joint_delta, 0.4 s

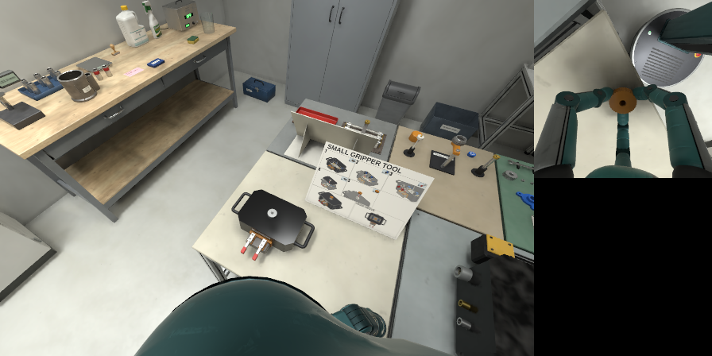R joints 82 -8 92 -17 -47 -154, 101 -311 24, 0 0 -100, 18 98 0, 32, tips 0 -25 150, 21 12 150, -20 11 149. Torso joints 825. Base. Head -12 52. Camera 103 -16 913, 60 -13 -79, -21 -98 0

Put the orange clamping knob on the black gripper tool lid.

R501496535510468486485t500527485i465480475m533481476 B500500500 E499501
